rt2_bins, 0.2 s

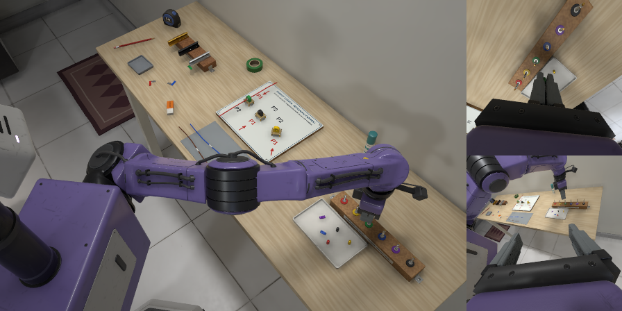R 401 -70 354, 17 88 -45, 95 -27 -17, 94. L 623 328 116, 1 0 -100, -28 -96 0, 7. Camera 448 -180 1014, -16 58 -80, 98 16 -8

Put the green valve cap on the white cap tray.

0 128 128 128 128 128 128 0 108 108 113 128 129 100 255
